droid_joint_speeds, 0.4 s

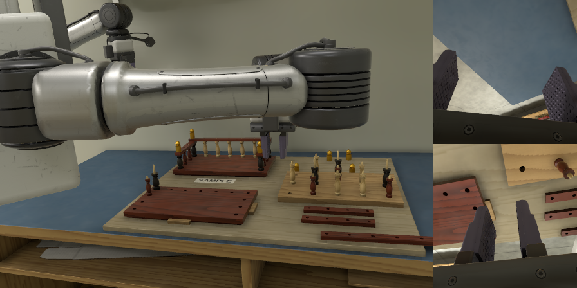R joints 88 31 -90 104 88 -89 27, 502 -100 128, -1 0 -100, 71 -71 -1, 26. L joints 153 85 -127 129 110 -106 46, 321 404 292, 0 0 -100, 0 -100 0, 94. Torso joints 261. Base. Camera 24 -777 379, 43 86 -26, 88 -46 -8

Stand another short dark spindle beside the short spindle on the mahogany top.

[-0.08, 0.04, 0.00, -0.48, -0.06, 0.06, -0.52, 0.72, 0.00, 0.00, 0.00, 0.00, 0.00, 0.00, 0.00, 0.00, 0.000, 0.000, 0.000, 0.000]
